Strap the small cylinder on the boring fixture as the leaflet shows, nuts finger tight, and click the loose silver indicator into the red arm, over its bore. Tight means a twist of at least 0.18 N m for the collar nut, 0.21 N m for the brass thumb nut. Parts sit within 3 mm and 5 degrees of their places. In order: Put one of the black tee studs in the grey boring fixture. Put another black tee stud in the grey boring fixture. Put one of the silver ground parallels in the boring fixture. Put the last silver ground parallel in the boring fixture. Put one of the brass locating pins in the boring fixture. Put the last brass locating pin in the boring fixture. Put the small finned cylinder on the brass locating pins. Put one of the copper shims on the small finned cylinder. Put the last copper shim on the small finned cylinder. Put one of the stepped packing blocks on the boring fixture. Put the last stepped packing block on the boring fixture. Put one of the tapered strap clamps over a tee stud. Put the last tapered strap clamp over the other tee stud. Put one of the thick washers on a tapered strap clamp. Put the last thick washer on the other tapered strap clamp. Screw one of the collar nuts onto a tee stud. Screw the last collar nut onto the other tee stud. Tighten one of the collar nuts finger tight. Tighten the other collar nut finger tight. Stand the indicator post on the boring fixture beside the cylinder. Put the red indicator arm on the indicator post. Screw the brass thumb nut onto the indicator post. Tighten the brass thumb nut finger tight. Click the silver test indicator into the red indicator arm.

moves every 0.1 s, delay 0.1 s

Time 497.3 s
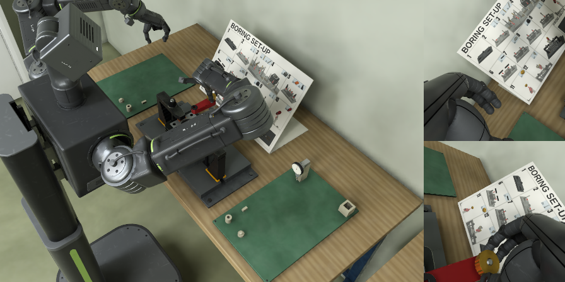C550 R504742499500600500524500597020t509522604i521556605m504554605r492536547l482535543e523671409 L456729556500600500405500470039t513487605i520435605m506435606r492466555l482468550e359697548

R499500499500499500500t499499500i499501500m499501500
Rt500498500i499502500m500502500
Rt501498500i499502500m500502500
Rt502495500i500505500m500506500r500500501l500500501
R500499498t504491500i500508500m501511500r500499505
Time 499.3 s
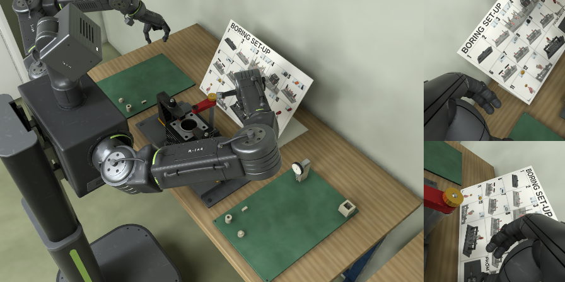C550 R532739483509600502491499600029t513519604i520560605m505561605r491534555l482533550e529682386 L456729556500600500405500470039t513487605i520435605m506435606r492466555l482468550e359697548

R561518461501478493500e504534476
R561518461501478493500t500499500e502530480
R561518461502478493500e502528487
R561518461502478493500
R560518462503478494500
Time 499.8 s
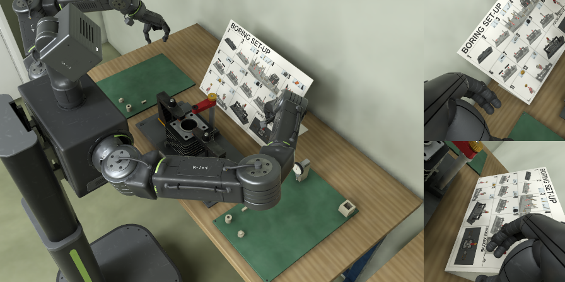C550 R557746468516598507463499593030t513518604i520561605m505561605r491534556l482533550e530694378 L456729556500600500405500470039t513487605i520435605m506435606r492466555l482468550e359697548

R559518462503479494500
R554521465503480494500
R546523470503483495500
R531525480502488496500
R517524489
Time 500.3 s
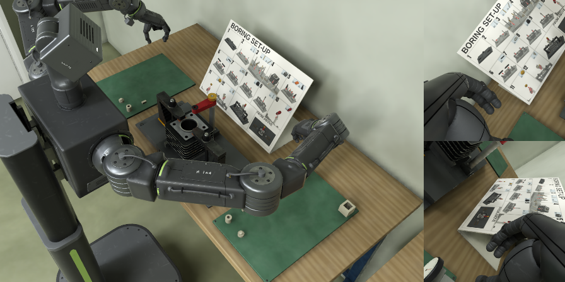C550 R577755456519597516441498581031t513518604i520561605m505561605r491534556l482533550e531703382 L456729556500600500405500470039t513487605i520435605m506435606r492466555l482468550e359697548

R507517495e501507508
Re501500505
hold
hold
hold
